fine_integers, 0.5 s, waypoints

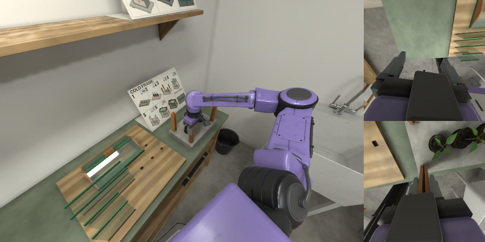R 447 -368 139, 0 0 -100, 21 -98 0, 27. L 400 440 380, 0 0 -100, 0 -100 0, 94. Base. Head -37 46. Camera 115 -48 686, 56 -42 -72, -60 -80 0
44683,-36763,13923,31222,3351,-80,2742,40033,44040,38040,31415,3,4,9400,0,0,0,-6440,8001

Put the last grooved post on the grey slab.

44752,-36788,13604,31216,3355,-58,0,40041,44044,38034,31414,3,2,9400,0,0,-2,-6432,8000
